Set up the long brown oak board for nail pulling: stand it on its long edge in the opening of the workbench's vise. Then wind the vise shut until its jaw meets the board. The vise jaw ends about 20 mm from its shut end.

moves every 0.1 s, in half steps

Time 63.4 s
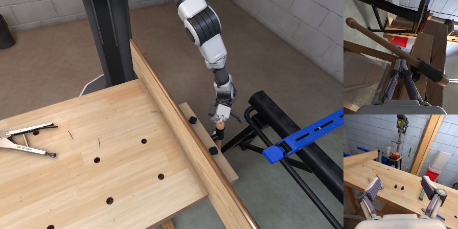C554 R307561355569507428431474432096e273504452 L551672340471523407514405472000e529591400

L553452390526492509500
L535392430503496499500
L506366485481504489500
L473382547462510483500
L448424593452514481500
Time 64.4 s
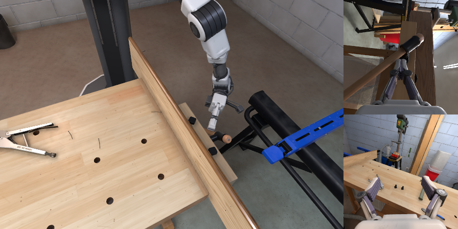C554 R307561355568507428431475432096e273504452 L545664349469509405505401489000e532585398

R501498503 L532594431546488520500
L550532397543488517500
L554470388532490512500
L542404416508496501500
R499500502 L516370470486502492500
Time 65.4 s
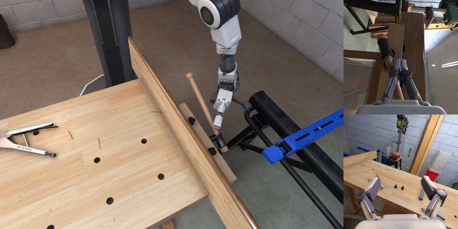C554 R307561355568507427431474432096e273504453 L546651347468503405501400497000e538573396

L475604542508500506500
L496598505521496512500
R501498503 L507580484527492512500
L507544484520494509500
hold
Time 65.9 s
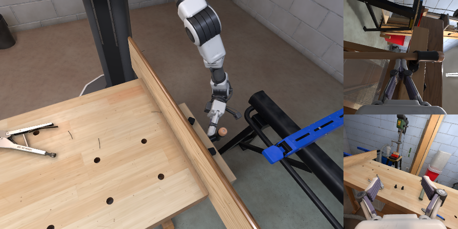C554 R307561354569507428431474432096e273504452 L546669347471515406510402482000e529590399

L499502502
R501498503
hold
hold
L514514473514496504500
L528522442525494509500
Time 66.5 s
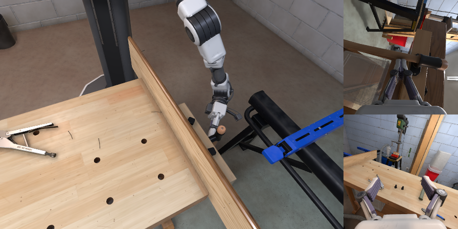C554 R307561355568507428431474432096e273504452 L547671344472520406512404476000e529590398

L544494406527492512500
L549452393522494510500
L536398424503498499500
L510368483481504489500
L475376546461508485500
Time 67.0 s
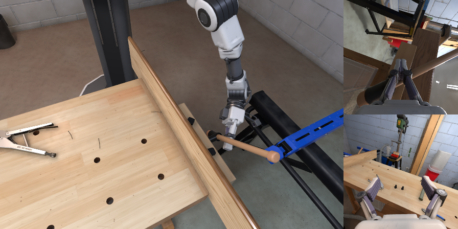C554 R307561354569508428431475432096e273504452 L555652328473522406512404474000e536573394

L449420591453514482500
L440484607458512481500
L446538598471508487500
L460588570495504498500
L480612531516498509500
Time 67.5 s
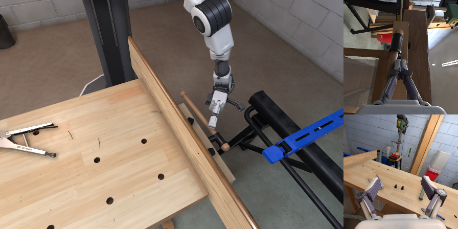C554 R307561355568507427431475432096e273504453 L544657349468504405502400495000e534579396

L507616479537492516500
R501498503 L532594431548488521500
L550532395545488518500
L555468386532490512500
L541402417508496501500
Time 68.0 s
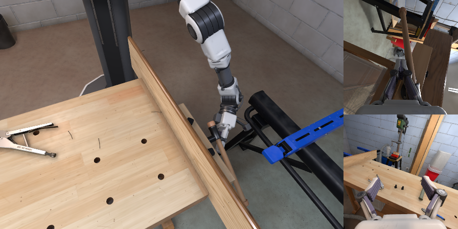C554 R307561354568507427431474432096e273504452 L553667329473529408517408465000e530586397

L514370473484502491500
L479372537463508486500
L452414588453512482500
R498498505 L442474608455512482500
L443532604467510485500
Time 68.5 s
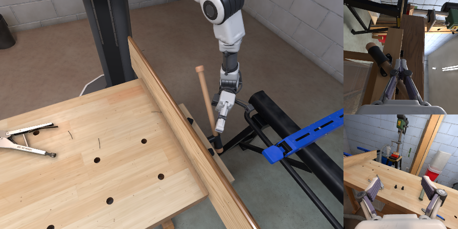C554 R307560355568507427431474432096e273504453 L546648343469505405502400494000e539569395

L456582575491504496500
L478608536512498507500
L505614485535492515500
R501498503 L527600438546488520500
L549542399544488519500
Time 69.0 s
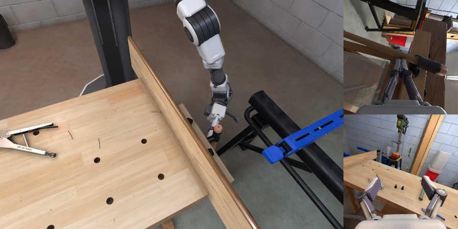C554 R307561355569507428431474432096e273504452 L546672340471521406513404475000e528589398

L555480385534490513500
L544410415513494501500
L518370464490500493500
L484372530464508486500
L455408583453514482500
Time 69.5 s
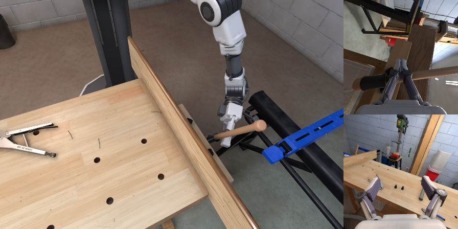C554 R307561354569507428431474432096e273504453 L551649331472517406510403479000e537569394

R498498505 L442468608456514481500
L441524603467510485500
L455578578487504494500
L474604543507498505500
L494600508521494512500
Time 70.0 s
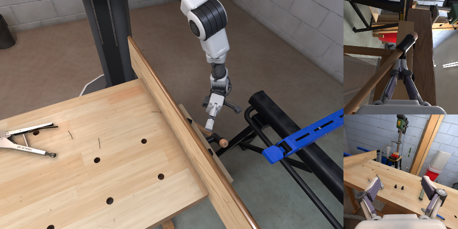C554 R307561354568507427431475432096e273504452 L541661348468506405504400492000e531583396

R501498503 L506582485527492512500
L509544484520494509500
hold
L501502503
hold
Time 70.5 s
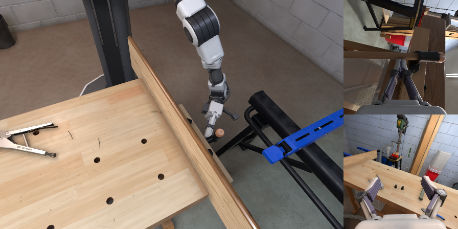C554 R307561354568507428431475432096e273504453 L543669345471515405510402482000e528589397

R501498503
hold
L507506488507498503500
L520520461519496506500
L535510426526494509500
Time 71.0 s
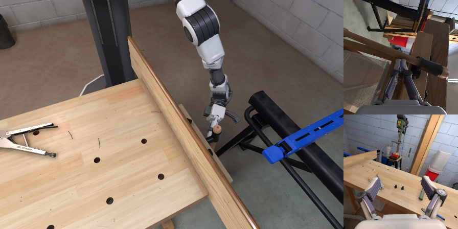C554 R307561355569507428431474432096e273504452 L546672341472522407513404474000e528589397

L549476395526494509500
L545426402514496504500
L523378449493500497500
L490368513470506489500
L458394571455512482500
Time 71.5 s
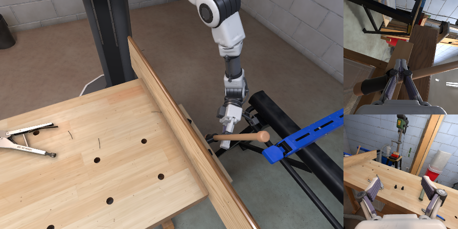C554 R307561354569508428431474432096e273504452 L551650329472519406511403477000e536569393

L444452602454512480500
L440510607462512483500
L451562586482506492500
L468602554505500504500
L494614504525494513500
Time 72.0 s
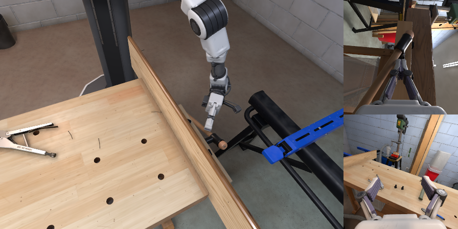C554 R306561355568507427431475432096e273504452 L541661348469506405504400492000e531581395

L518610455542490519500
R501498503 L541564411546488520500
L555502385541488516500
L552434398
L531380439497498497500
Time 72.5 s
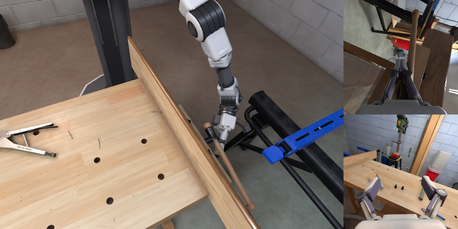C554 R307561354568507427431475432096e273504452 L551664327473529408517408466000e530583394

L498368504473504488500
L464388563458512481500
L443442599454514480500
R498498505 L439500609460512482500
L449556591
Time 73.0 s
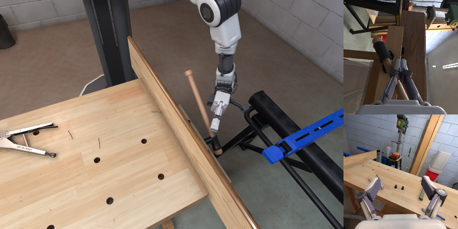C554 R307561355568507427431474432096e273504453 L542649344469504405501400496000e537570394

L465596559501502503500
L489612510523496512500
L514616463542490519500
R501498503 L539576417546488520500
L554516388541488516500
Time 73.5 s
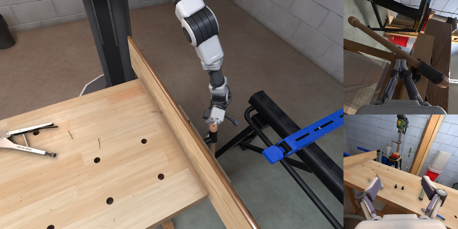C554 R307561355569507428431474432096e273504452 L545672336471523407514405472000e527589396

L550444395523492508500
L534384432501498498500
L502370495478504490500
L469384554459510484500
R498498505 L447434595454512480500
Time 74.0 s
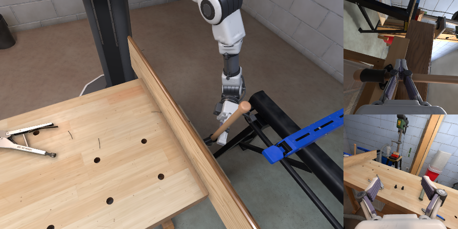C554 R307561354568507428431474432096e273504453 L548648332471514405508402483000e536567393

L439490609458512481500
L445548594476508489500
L462594566497502501500
L487612520519496511500
L509618474538492517500
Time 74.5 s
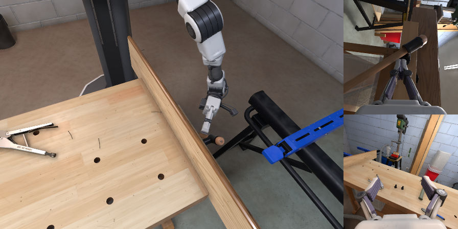C554 R306561354568507428431475432096e273504452 L539664346469510405506401488000e529584395

L536580424544488519500
R501498503 L554526388543486517500
L552456392528490510500
L536394424504496500500
L506370485483504490500
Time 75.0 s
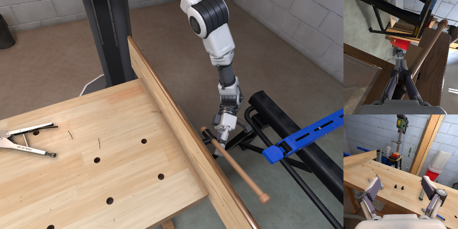C554 R307561354568508428431475432096e273504452 L550659324473526407515406469000e530578392

L475378546462510483500
L453424586455512482500
R498498505 L448474593459512484500
L454514578471510487500
L465536559482506492500
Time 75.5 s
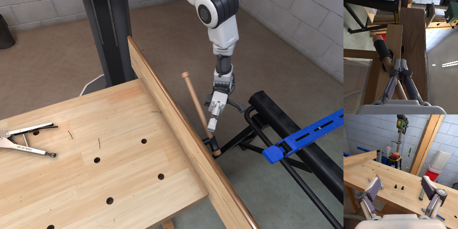C554 R307561355568507427431474432096e273504453 L540649342467502405500400497000e535571393

L478540540
L486536527
R500498504 L492524518
L495512511502500501500
hold
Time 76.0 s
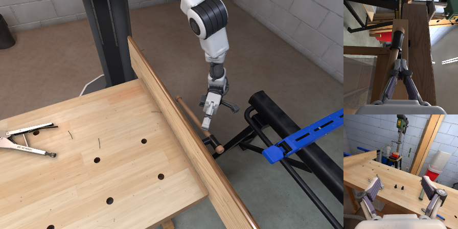C554 R307561355569507428431474432096e273504453 L538655347467501406500400499000e531580394

hold
L498514504504500502500
L497526507505498502500
L497524507
hold
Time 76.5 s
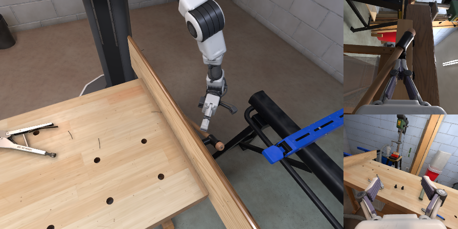C554 R307561355568507428431475432096e273504452 L537658348468502405501400497000e529583394

hold
hold
L500514500505500502500
L500526500509498504500
R502498501 L500526500
L500524500
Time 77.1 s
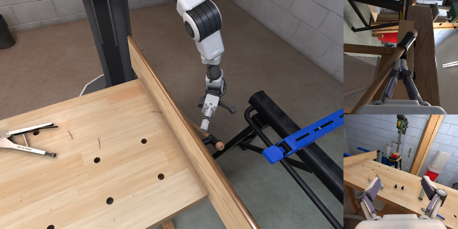C554 R306561355569507427431475432096e273504452 L537659348469503405503400496000e528585395

hold
hold
L500520500508500501500
L502516501
L502508501
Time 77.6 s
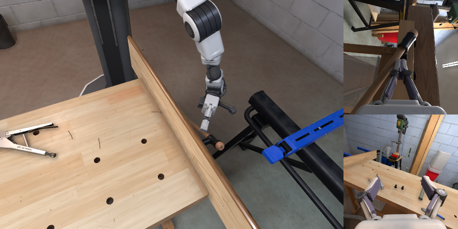C554 R306561355568507427431475432096e274504452 L537660348469504405503400495000e528585395

L505496502
L511480509
L519470526
L526470546
L528478560500500500540
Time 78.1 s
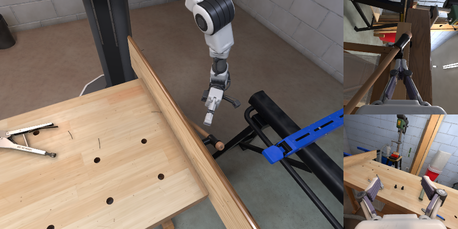C554 R307561354568507428431475432096e273504453 L542655354469506405503400492000e535577396

L530484561500502500540
L528490556500502500540
L525494548500500500540
L518494539497500501540
L514496528497500501540
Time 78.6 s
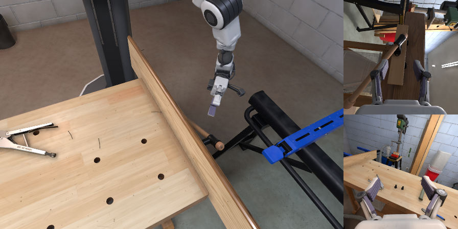C554 R307561354568507428431474432096e273504452 L548653367469506405504400493073e541576402

L506498516500500500534
L501498507500500500500
hold
hold
hold
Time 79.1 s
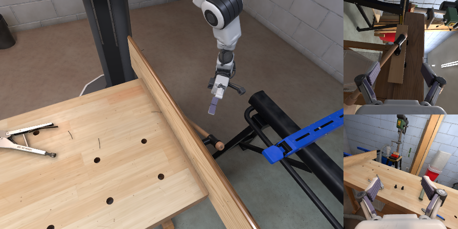C554 R307561354568507428431475432096e273504452 L548653368469506405504400492096e542577403

hold
hold
hold
hold
hold
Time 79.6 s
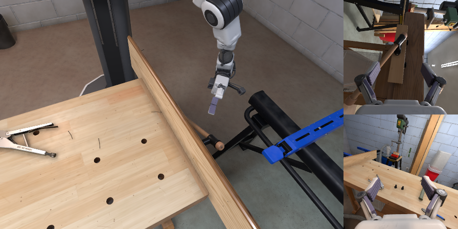C554 R307561354568507428431475432096e273504452 L548653368469506405504400493096e542577403

done
